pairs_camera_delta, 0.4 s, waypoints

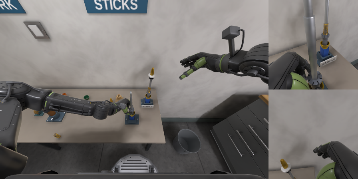R 221 -94 440, -63 31 71, 34 -71 62, 96, tips 15 -12 123, 21 106 124, 4 106 125, -13 107 122, -28 104 102. L -17 133 608, 53 62 58, -15 74 -65, 16, tips 15 -25 124, 15 -68 125, 7 -44 71, -10 -41 64, -22 -40 57. Base. Head 0 49. Camera 673, 0 -66 -75

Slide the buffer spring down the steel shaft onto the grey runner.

R: position x=+0 y=+0 z=+0 | L: position x=-3 y=-1 z=+1 grip=+13 thumb thumb_x=+0 thumb_y=+9 thumb_z=+0 index index_x=+0 index_y=-9 index_z=+0 middle middle_x=+0 middle_y=+1 middle_z=+3 ring ring_x=+0 ring_y=+1 ring_z=+1 little little_x=+1 little_y=+1 little_z=+3 | base forward=+0 left=+0 turn_left=+0.0 | head pan=+0.1 tilt=+0.0
